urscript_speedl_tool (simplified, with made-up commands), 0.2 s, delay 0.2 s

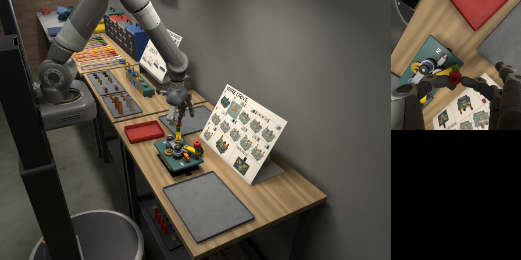R -74 711 1241, 0 100 0, 40 0 92, 23, tips 0 -26 158, 30 94 176, 0 20 160, -30 95 176. Base. Camera 863, 0 52 85, 100 -1 0

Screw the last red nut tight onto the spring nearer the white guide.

speedl(in_tool([0.000, 0.000, 0.000, -0.01, -0.01, 2.18]), a=5)
rq_move(242)
set_thumb([0.000, 0.000, 0.000])
set_index([0.000, 0.000, 0.000])
set_middle([0.000, 0.000, 0.000])
set_ring([0.000, 0.000, 0.000])
set_base([0.000, 0.000, 0.00])
